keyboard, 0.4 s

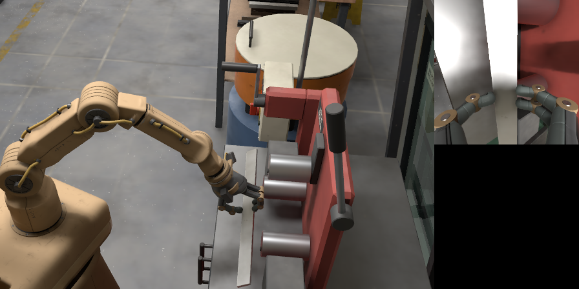R 100 887 756, 54 84 -1, 84 -54 -7, 24, tips 0 -21 108, 10 17 109, -10 17 109. Camera 1891, 2 67 74, 100 -3 0

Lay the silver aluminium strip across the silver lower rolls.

> d9 s3 x15
